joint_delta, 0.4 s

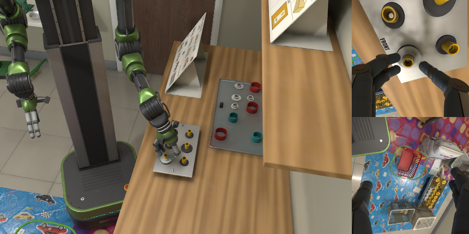R joints 0 -46 126 0 -101 0, 173 -220 934, 34 0 -94, 94 0 34, 126, tips 0 -75 146, 12 74 147, -12 74 147. L joints 3 -9 97 -27 -57 -135, 447 281 900, 0 0 -100, 78 62 0, 30, tips 0 23 145, 12 -25 146, -12 -24 146. Torso joints 807. Base. Camera 1271 18 2012, -66 23 -72, 31 95 3

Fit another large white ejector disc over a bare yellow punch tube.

Ri500500500m500500500 L604446586520481459498t500500500i500502500m500501500 B500500500
